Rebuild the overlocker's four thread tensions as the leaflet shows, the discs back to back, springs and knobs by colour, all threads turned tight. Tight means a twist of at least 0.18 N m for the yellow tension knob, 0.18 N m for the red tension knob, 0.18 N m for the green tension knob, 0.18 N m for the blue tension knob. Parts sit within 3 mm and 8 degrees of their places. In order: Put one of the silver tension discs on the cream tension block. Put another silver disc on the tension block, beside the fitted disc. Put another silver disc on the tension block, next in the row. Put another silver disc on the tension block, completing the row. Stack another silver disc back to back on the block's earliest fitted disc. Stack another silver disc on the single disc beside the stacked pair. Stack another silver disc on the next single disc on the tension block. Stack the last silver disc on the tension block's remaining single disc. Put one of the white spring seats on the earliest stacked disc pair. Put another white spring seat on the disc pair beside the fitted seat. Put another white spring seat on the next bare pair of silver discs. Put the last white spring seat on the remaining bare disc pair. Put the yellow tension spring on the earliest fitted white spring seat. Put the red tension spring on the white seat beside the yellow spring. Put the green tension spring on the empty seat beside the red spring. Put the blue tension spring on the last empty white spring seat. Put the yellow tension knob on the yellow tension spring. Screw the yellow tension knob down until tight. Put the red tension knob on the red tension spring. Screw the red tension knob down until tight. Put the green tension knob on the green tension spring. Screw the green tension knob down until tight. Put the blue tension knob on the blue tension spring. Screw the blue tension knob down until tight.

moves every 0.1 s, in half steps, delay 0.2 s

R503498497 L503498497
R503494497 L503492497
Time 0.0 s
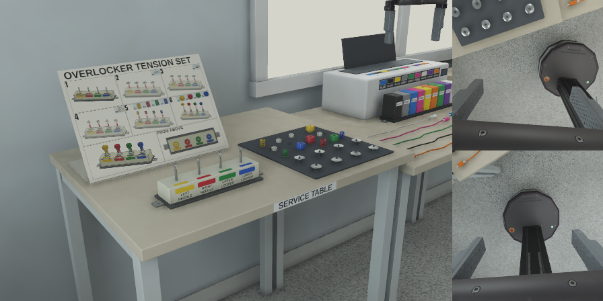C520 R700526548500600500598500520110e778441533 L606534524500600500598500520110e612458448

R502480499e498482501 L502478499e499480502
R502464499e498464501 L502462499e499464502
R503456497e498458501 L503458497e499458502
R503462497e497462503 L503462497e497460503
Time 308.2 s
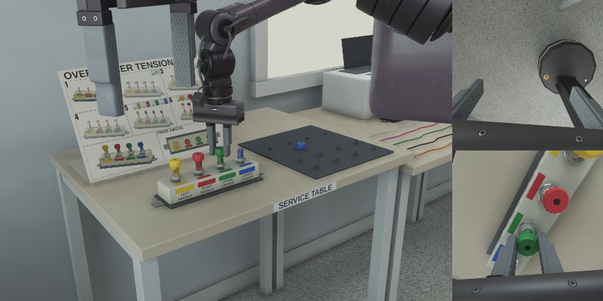C520 R492594505500600500412500547025e553497535 L480524358500600500544500590110e543449316

R504498501500616500500e497500497
R504500501500616500500e498502499
R504500501500616500500
R504500501500616500500e502520501
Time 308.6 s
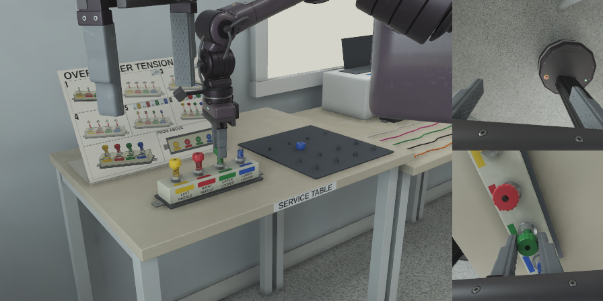C520 R492594505500600500480500598025e553498535 L480524358500600500544500590110e543449316

R504500501500584500500
R504498501500538500500
hold
hold
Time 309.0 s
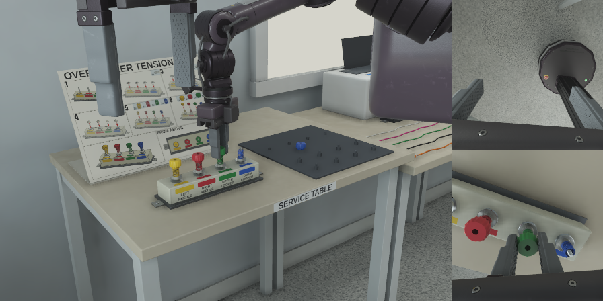C520 R492594505500600500556500583025e554500536 L480524358500600500544500590110e543449316

R504498501500498500511
hold
hold
hold
R502500499500488500500
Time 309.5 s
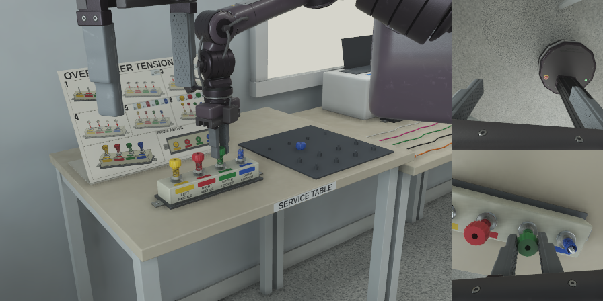C520 R492594505500600500559500581029e554501536 L480524358500600500544500590110e544449316

R500500500500446500500
R500498500500406500500e493482496
R502498499500390500500
R504498501500386500500e492476494
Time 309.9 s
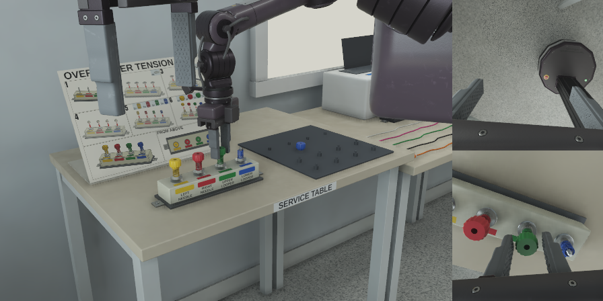C520 R492594505500600500544500590036e553500536 L480524358500600500544500590110e543449316

R502498501498386501500
R502500499498386501500e491474492
R502500499500386500500
R502498501500386500500
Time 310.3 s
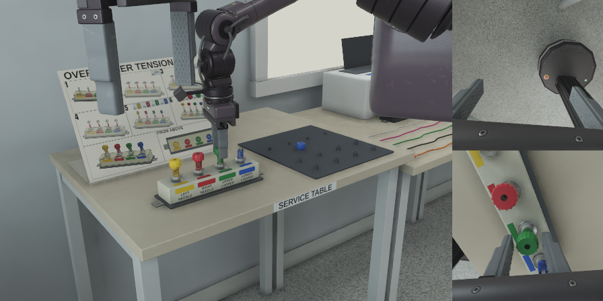C520 R492594505500600500461500592036e552495535 L480524358500600500544500590110e543449316

R502498501500386500500e490474488
R504498501500386500500
R502498501501386502500
R502498499501398502500
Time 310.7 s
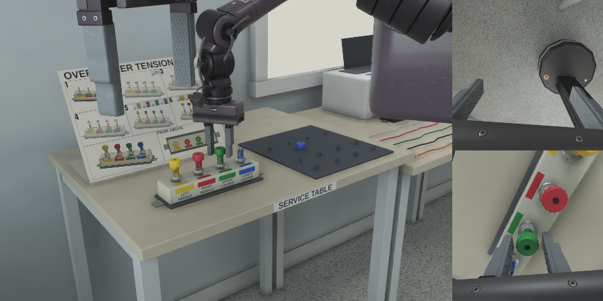C520 R492594505501600500404501529036e551489533 L480524358500600500544500590110e543449316

R504498499500440500500
R502498501500480500500
R502500501
hold
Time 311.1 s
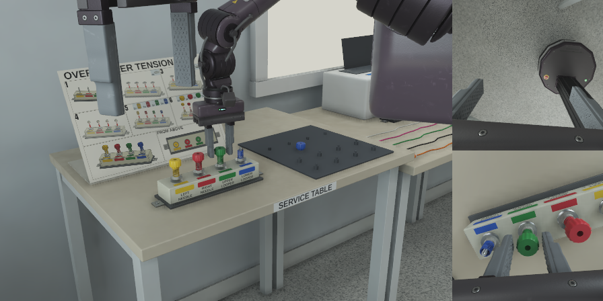C520 R492594505500600500408500461036e549485531 L480524358500600500544500590110e544449317

R504500501500502500464
hold
hold
hold
hold
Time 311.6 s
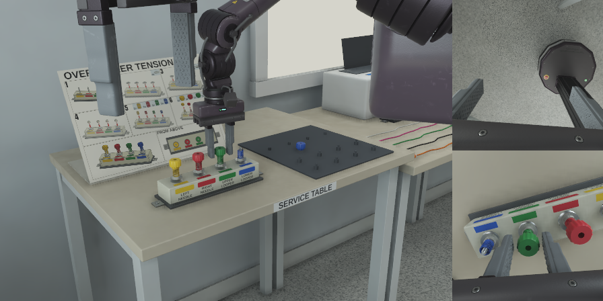C520 R492594505500600501408500460036e550485531 L480524358500600500544500590110e544449316

R502498501
R502498501500510500500
R502498501498548501500
R502498501498588501500
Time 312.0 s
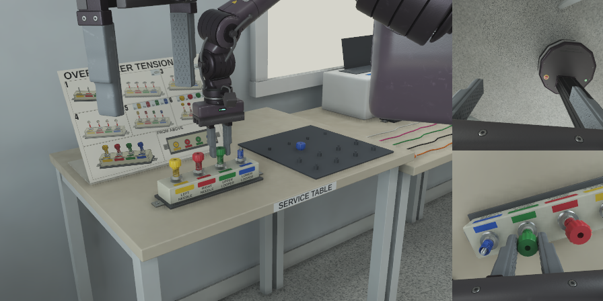C520 R492594505500600501408500461025e549485531 L480524358500600500544500590110e544449316

R502498501500604500500
R502498501500606500500e502524506
R502498501500604500500
R504498501500606500500
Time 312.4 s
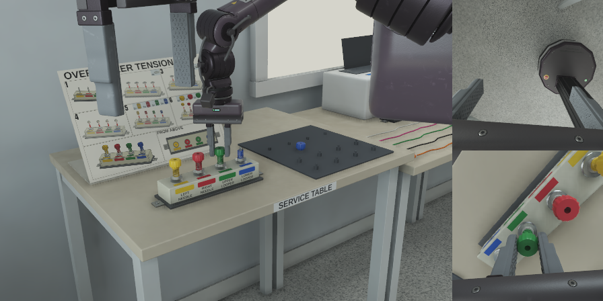C520 R492594505500600500403500524025e551490533 L480524358500600500544500590110e544449316

R504498501500606500500e503522503
R504498501500606500500
R504498501500606500500
R504498501500594500500e501514502
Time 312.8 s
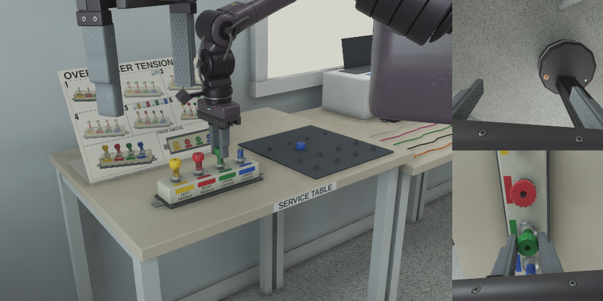C520 R492594505500600500451500587025e552495535 L480524358500600500544500590110e544449316

R504498501500556500500
R502500499500520500500
hold
hold
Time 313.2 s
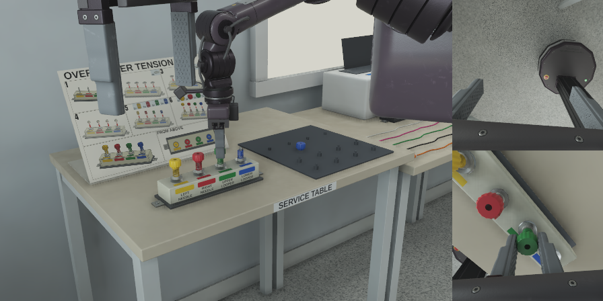C520 R492594505500600500503500600025e553498535 L480524358500600500544500590110e544449316

hold
R501500502500506500500
R501500502500536500500e496494499
R502500501500562500500
R502500501500546500500e498498499
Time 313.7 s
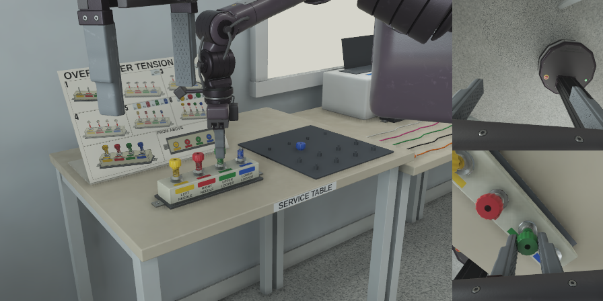C520 R492594505501600500505500600025e553498535 L480524358500600500544500590110e543449316

hold
hold
hold
R504500501500502500515
